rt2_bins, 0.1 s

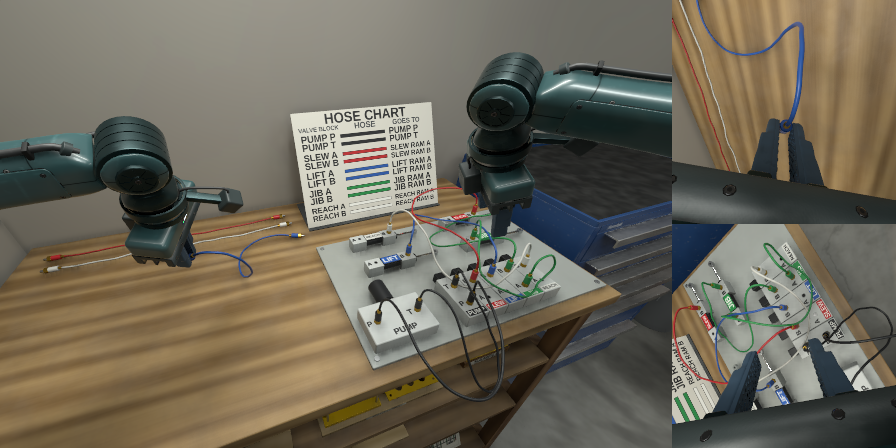R 507 -248 1095, 27 -33 -91, -96 -1 -28, 50. L 472 240 1042, 35 17 -92, -94 3 -35, 11. Base. Head 0 34. Camera 118 0 1343, 83 0 -56, 0 -100 0

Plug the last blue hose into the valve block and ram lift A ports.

0 131 128 129 124 130 129 138 124 113 132 119 124 127 255 128 128 128 128 128
